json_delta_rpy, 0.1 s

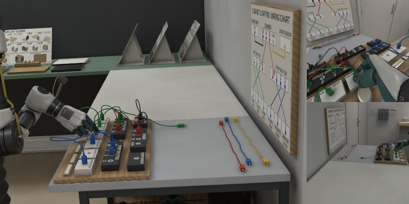R 276 -420 877, 45 -53 -72, -75 -66 1, 0, tips 16 36 124, 16 58 126, 7 45 63, -10 43 56, -22 42 51. Base. Camera -1235 -674 1363, 97 2 -25, 1 -100 -6

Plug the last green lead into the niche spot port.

{"arm": {"position": {"x": 0.1, "y": -0.1, "z": -0.8}}}
